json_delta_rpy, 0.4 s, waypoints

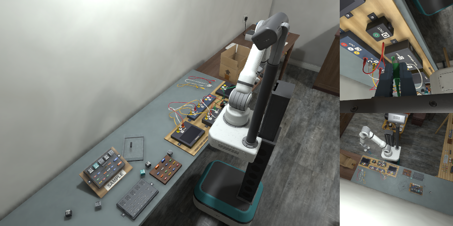R 131 -334 205, 38 46 -80, -84 54 -9, 9. Base. Camera -178 1125 1279, 40 -61 -68, -85 -52 -4

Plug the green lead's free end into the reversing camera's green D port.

{"arm": {"position": {"x": 105.6, "y": 29.5, "z": -74.5}, "rotation": {"roll": 7.1, "pitch": -0.6, "yaw": 18.4}, "grip": 0.00}}
